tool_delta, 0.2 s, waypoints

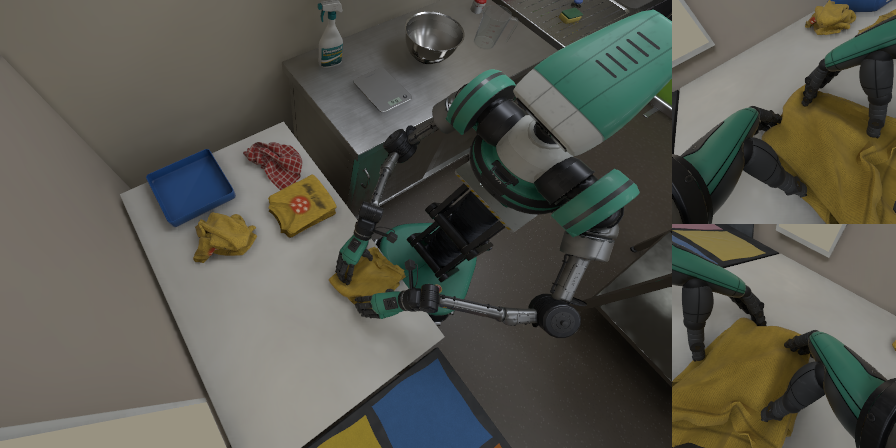R 131 1071 343, 22 95 -23, -71 -1 -70, 96, tips 16 -12 123, 21 105 124, 5 108 126, -12 108 121, -28 104 102. L 182 1074 252, -10 94 31, 96 0 28, 96, tips 15 12 123, 21 -106 124, 4 -106 125, -12 -107 122, -28 -103 103. Base. Camera 1916, 5 90 43, 100 -5 0

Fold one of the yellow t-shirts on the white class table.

R498492503500500504500t500500500i500500500m500498501r499497501l500500500 L505503503498500503500t500500500i500500500m499501501r500501500l500499499 B500500500
